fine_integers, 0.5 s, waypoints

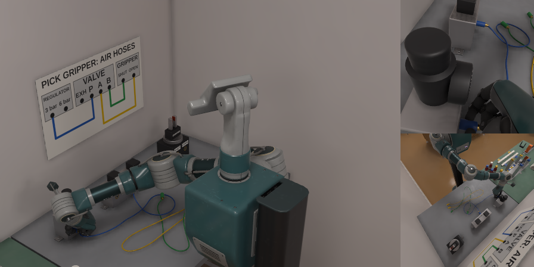R 620 101 30, 42 13 -90, -10 -98 -19, 0, tips 12 37 105, 19 58 108, 6 45 63, -10 43 56, -22 42 51. Base. Camera -621 904 1224, 57 -66 -50, -75 -66 0
62042,10066,3021,-28983,2096,-6329,0,1192,3674,10525,1859,5814,10828,646,4484,6261,-993,4293,5579,-2229,4159,5055,0,0,0

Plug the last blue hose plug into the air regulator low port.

61555,10156,3012,-28741,-265,-6150,0,2032,5937,8876,2365,3386,9021,647,4415,6325,-1001,4307,5566,-2201,4160,5045,3,-4,-10
